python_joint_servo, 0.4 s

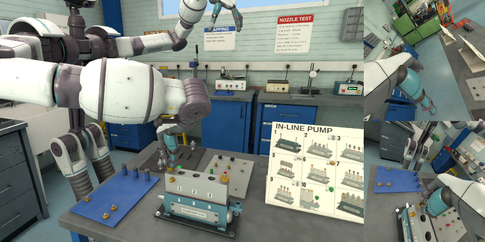R joints 93 51 -96 89 122 -87 -106, 600 -251 196, 1 2 -100, -77 64 0, 6, tips 22 45 153, 34 71 155, 9 71 154. L joints 106 61 -58 106 71 -105 52, 638 371 633, -1 0 -100, -96 -27 1, 119, tips 21 14 152, 30 -130 154, 6 -130 154. Torso joints 557. Base. Camera 873 -817 540, -36 88 -32, 93 37 -3
right.servo_j([1.621, 0.886, -1.677, 1.562, 2.136, -1.510, -1.852])
right.gripper.move(0.006)
right.move_thumb(0.022, 0.045, 0.153)
right.move_index(0.034, 0.071, 0.155)
right.move_middle(0.009, 0.071, 0.154)
left.servo_j([1.850, 1.066, -1.017, 1.854, 1.237, -1.836, 0.899])
left.gripper.move(0.119)
left.move_thumb(0.021, 0.014, 0.152)
left.move_index(0.030, -0.130, 0.154)
left.move_middle(0.006, -0.130, 0.154)
torso.move(0.557)
base.move(0.000, 0.000, 0.000)

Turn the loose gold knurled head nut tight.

right.servo_j([1.653, 0.800, -1.729, 1.523, 2.079, -1.680, -2.113])
right.move_index(0.034, 0.071, 0.154)
right.move_middle(0.009, 0.072, 0.154)
left.servo_j([1.846, 1.064, -1.020, 1.854, 1.236, -1.835, 0.902])
